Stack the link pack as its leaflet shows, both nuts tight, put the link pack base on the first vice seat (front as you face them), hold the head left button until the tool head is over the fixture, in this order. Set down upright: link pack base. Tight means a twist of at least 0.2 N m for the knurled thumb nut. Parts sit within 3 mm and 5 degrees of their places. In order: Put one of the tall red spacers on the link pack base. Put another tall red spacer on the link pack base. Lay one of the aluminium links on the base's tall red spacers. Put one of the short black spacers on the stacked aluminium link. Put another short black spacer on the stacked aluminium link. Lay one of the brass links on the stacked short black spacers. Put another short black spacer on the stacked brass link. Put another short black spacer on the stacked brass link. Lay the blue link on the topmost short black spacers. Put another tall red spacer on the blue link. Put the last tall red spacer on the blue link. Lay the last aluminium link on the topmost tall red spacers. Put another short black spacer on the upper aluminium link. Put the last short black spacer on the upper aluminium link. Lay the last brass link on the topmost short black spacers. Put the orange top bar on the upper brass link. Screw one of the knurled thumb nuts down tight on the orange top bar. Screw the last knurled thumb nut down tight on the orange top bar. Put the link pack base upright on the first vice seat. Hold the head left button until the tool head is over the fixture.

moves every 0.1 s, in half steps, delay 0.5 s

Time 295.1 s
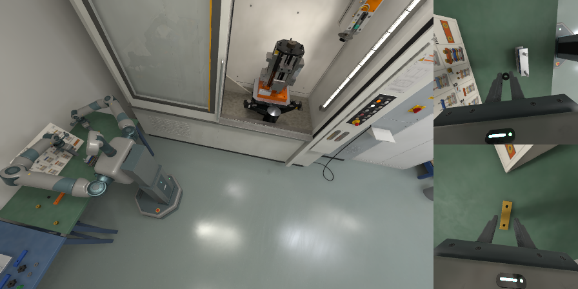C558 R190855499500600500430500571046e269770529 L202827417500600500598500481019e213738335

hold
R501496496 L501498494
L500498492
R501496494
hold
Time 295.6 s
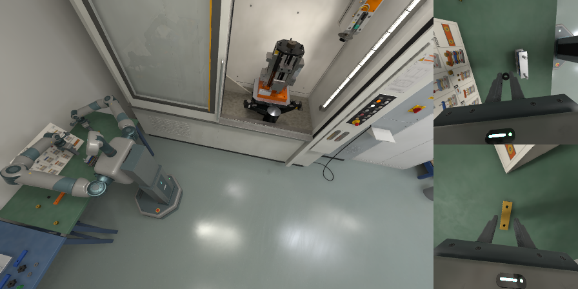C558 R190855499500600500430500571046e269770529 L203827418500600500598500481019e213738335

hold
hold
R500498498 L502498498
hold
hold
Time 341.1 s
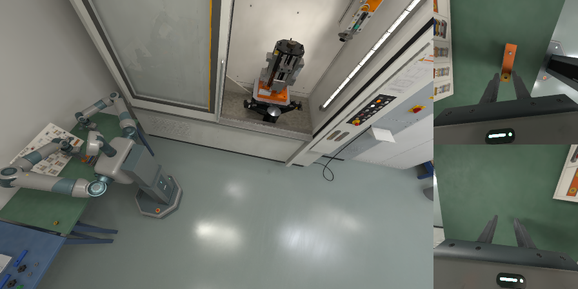C558 R212847486500600500402500520046e280767536 L217832408500600500594500534036e216730330

L502496498500356500500
L502498498500358500500e541450541
L500498498500358500500
L500498498500358500500
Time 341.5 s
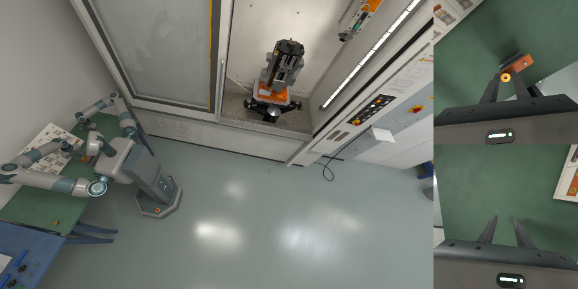C558 R212847486500600500402500520046e280767536 L217832408500600500543500590036e221722334

L500496498500364502500
L501498496500400502500
L501498496
L501498496500476500500
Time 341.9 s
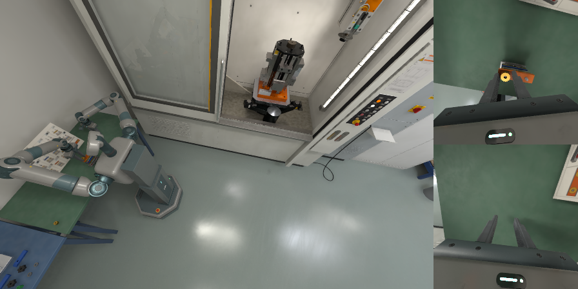C558 R212847486500600500402500520046e280767536 L218832409500600500466500594036e227714340

hold
hold
hold
L502498498500500500478
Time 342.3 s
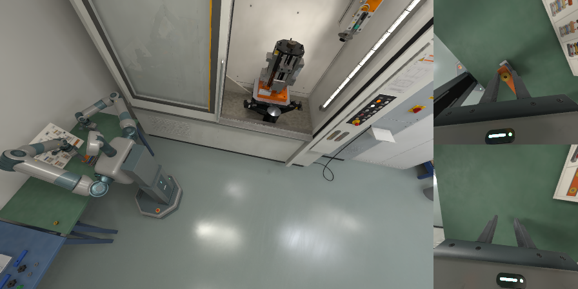C558 R212847486500600500402500520046e280767536 L217832409500600500415500553036e234707347

hold
hold
hold
L500498498500508500500
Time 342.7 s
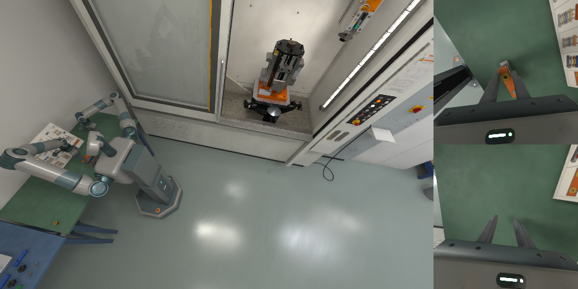C558 R212847486500600500402500520046e280767536 L217832408500600500412500547036e234707347

L502498498500544500500
L502498498502586500500
L502498498502618500500
L500498498500634500500
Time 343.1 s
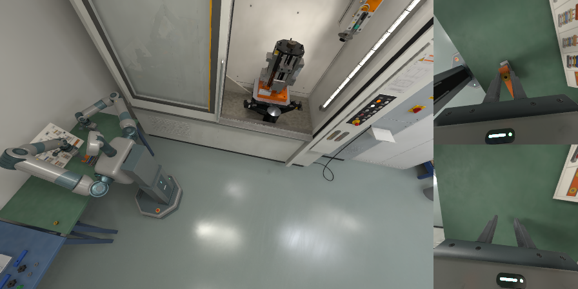C558 R212847486500600500402500520046e280767536 L217832408500600500412500547026e234707347

L500498498500638500500
L502498498500640500500
L502498498500640500500
L502498498500642500500
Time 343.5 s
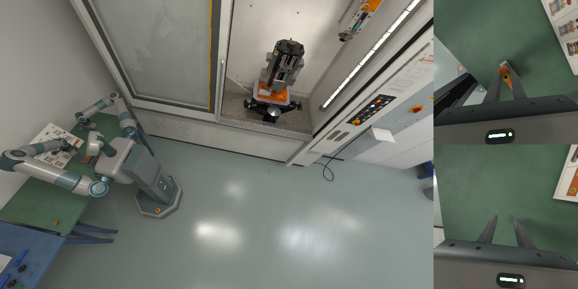C558 R212847486500600500402500520046e280767536 L217832408500600500434500575026e231710343

L502498498500642500500e461558472
L502500498500642500500
L502500498500642500500
L502500498500642500500e471552482
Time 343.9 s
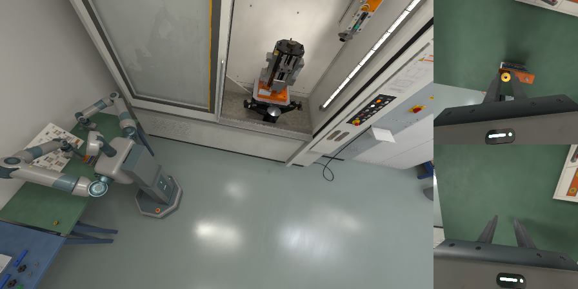C558 R212847486500600500402500520046e280767536 L217832408499600500504500600026e223719336

L502500498500642500500
L502500498500642500500
L502500498500642500500e480546488
L502500498500642500500
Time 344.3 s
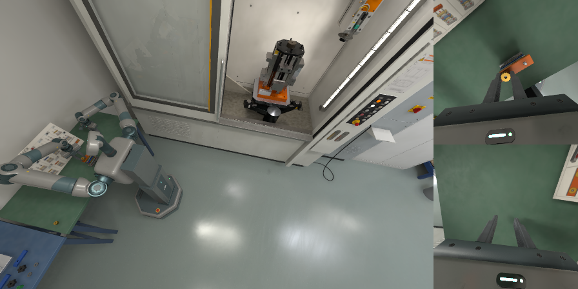C558 R212847486500600500402500520046e280767536 L217832408499600500573500568026e218727331

L502500498500642500500
L502500498500642500500
L502500498500640500500e485540495
L502500498500640500500
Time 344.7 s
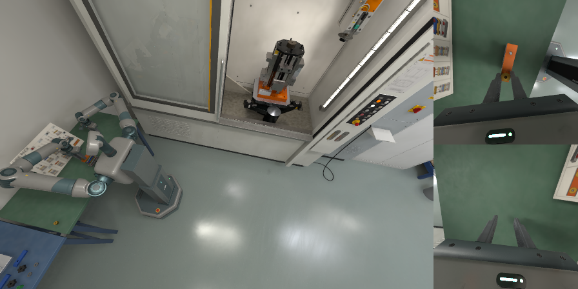C558 R212847486500600500402500520046e280767536 L217832408500600500600500497026e214735328

L502500498500642500500
L502500498500642500500e489536496
L502500498500642500500
L502500498500642500500
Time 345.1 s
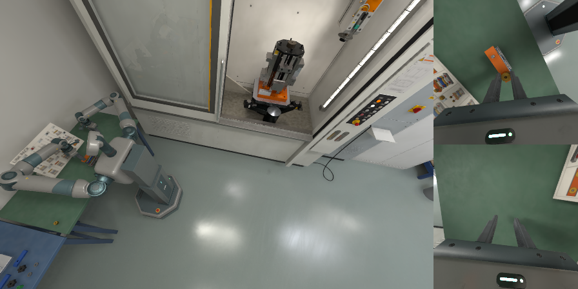C558 R212847486500600500402500520046e280767536 L217832408500600500569500427026e211741326

L502500498500642500500e490532498
L502500498500642500500
L502500498500642500500
L502500498502634500500e493530496
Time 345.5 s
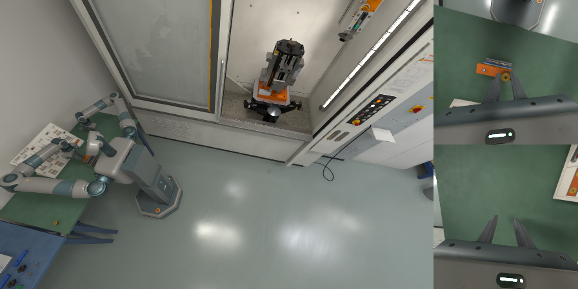C558 R212847486500600500402500520046e280767536 L217832408500600500498500400026e210746325

L502500498502598500500
L502500498502558500500
hold
hold
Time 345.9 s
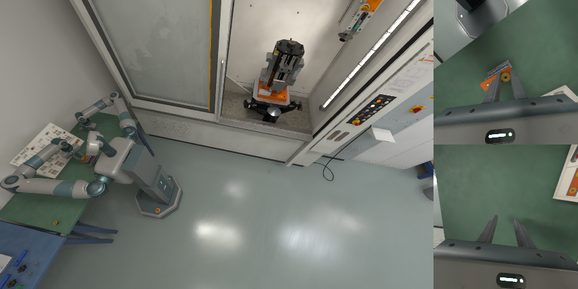C558 R212847486500600500402500520046e280767536 L217832408500600500429500430026e208751325

hold
hold
L502500498500500500510
hold
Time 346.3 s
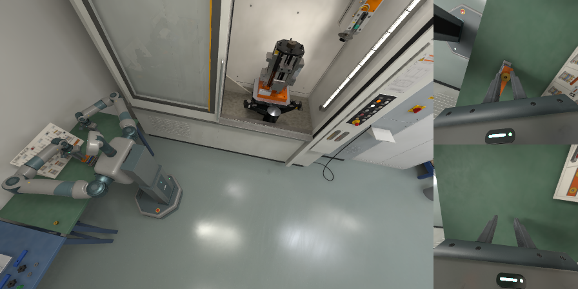C558 R212847486500600500402500520046e280767536 L217832408500600500406500466026e208753325

L500498498500492500500
L500498498502456500500
L500498498502414500500
L502498498500382500500e505478503
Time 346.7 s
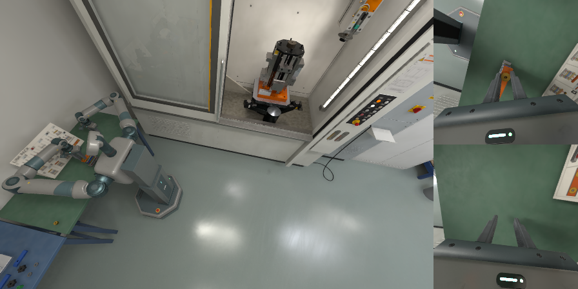C558 R212847486500600500402500520046e280767536 L217832408500600500406500467036e208753325

L503498496500366500500
L502498498500360500500
L502498498500358500500e507472505
L503498496500356500500
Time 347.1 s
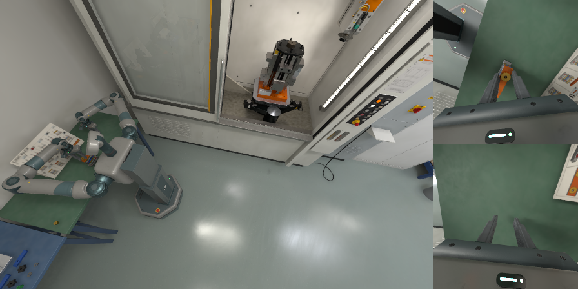C558 R212847486500600500402500520046e280767536 L217832409500600500413500450036e208753325

L501498496500356500500
L501498496500356500500e511470508
L502498498500358500500
L502496498500358500500
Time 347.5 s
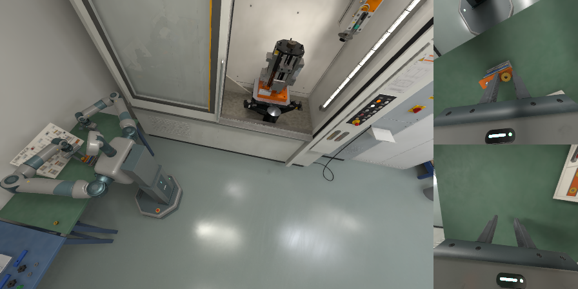C558 R212847486500600500402500520046e280767536 L217832409500600500470500405036e209748325

L502496498502358500500e513466509
L501498496502356500500
L500498498502356500500
L500498498500356500500e517460516
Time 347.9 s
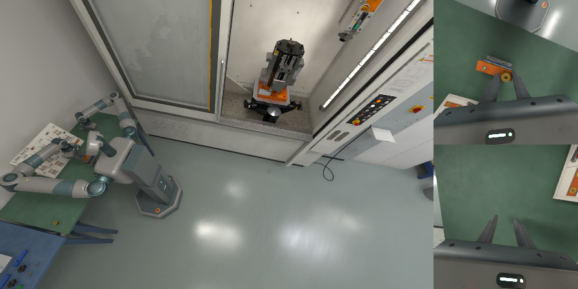C558 R212847486500600500402500520046e280767536 L217832408500600499547500412036e211743326

L502498498500358500500
L502498498500358500500
L502498498500358500500
L501498496500356500500e522458521
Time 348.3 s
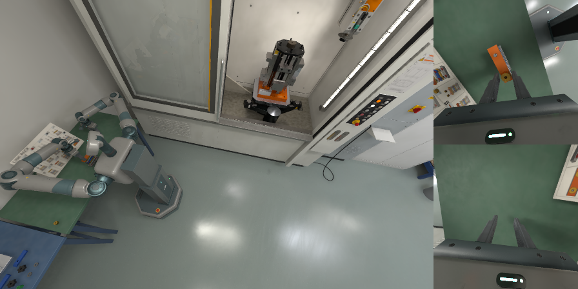C558 R212847486500600500402500520046e280767536 L217832408500600500596500471036e213737328

L501498496500356500500
L502498498500358500500
L502498498500358500500
L502498498500358500500e534450533
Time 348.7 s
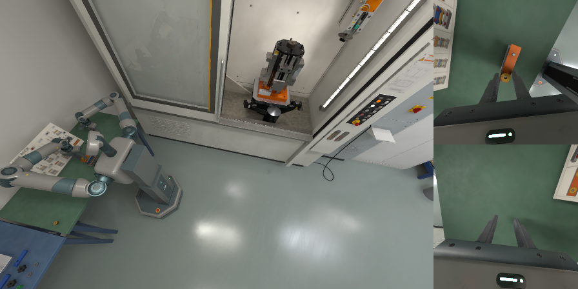C558 R212847486500600500402500520046e280767536 L217832409500600500588500547036e216731330

L500498498500356502500
L500496498500356502500
L502496498500358500500
L501498496500358500500
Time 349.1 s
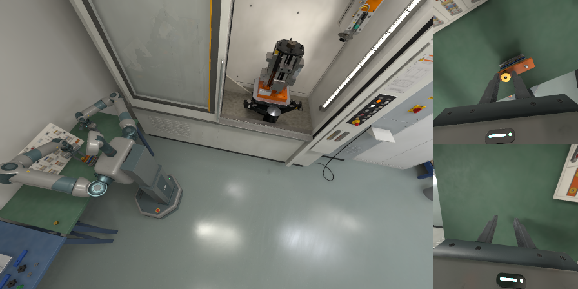C558 R212847486500600500402500520046e280767536 L217832409501600500530500596036e220723334

L501498496500364500500
L501498496500400500500
hold
hold
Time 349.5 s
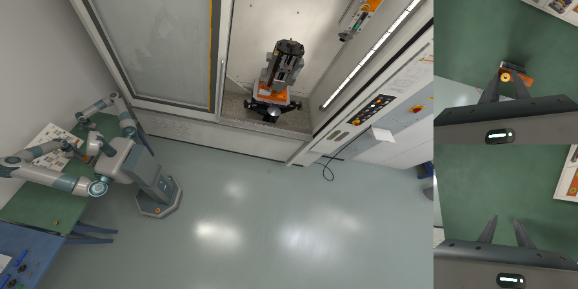C558 R212847486500600500402500520046e280767536 L218832409500600500453500588036e227714340

L501498496500492500500
hold
hold
L502498498500500500478
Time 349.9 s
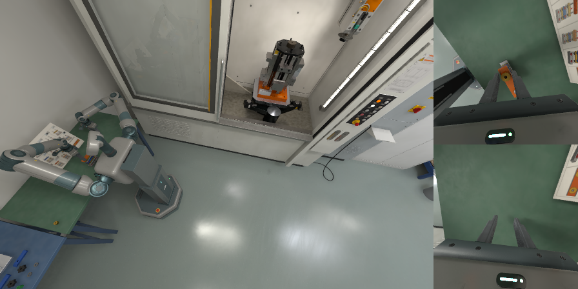C558 R212847486500600500402500520046e280767536 L217832409500600500411500546036e233708346

hold
hold
hold
L502500498500508500500
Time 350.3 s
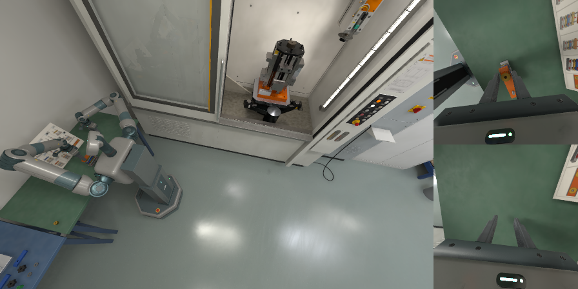C558 R212847486500600500402500520046e280767536 L217832408500600500410500543036e233708346

L502500498500544500500
L502500498500586500500
L502500498500618500500
L502500498500634500500
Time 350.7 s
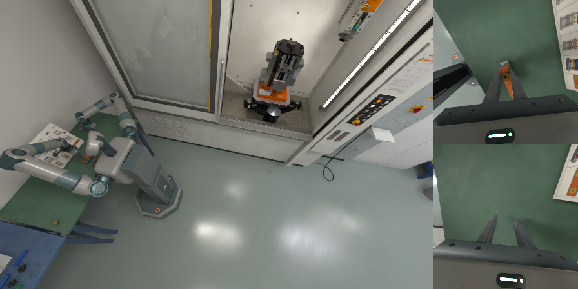C558 R212847486500600500402500520046e280767536 L217832408500600500410500543026e233708346

L502500498502640500500
L502500498502644500500
L502500498500644498500
L502500498500644498500
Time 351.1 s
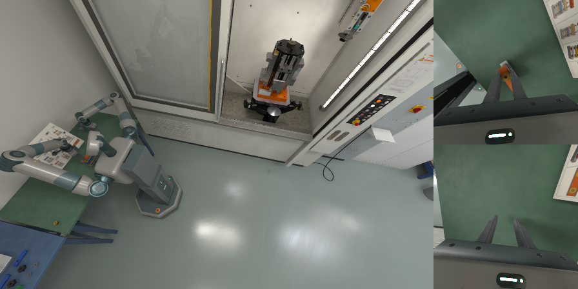C558 R212847486500600500402500520046e280767536 L217832408500600500430500572026e230711343

L502500498500644498500e463558472
L502500498500644500500
L502500498500644500500
L502500498500642500500
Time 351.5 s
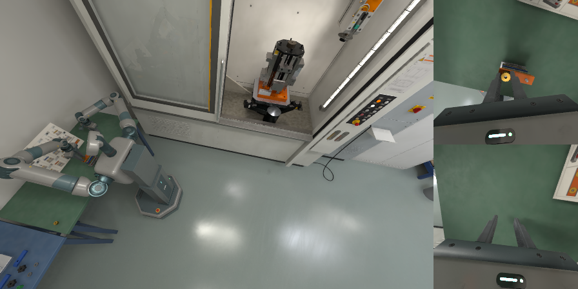C558 R212847486500600500402500520046e280767536 L217832408499600500500500600026e223720336

L502500498500642500500e474552485
L502500498500642500500
L502500498500644500500
L502500498500644500500e480548488
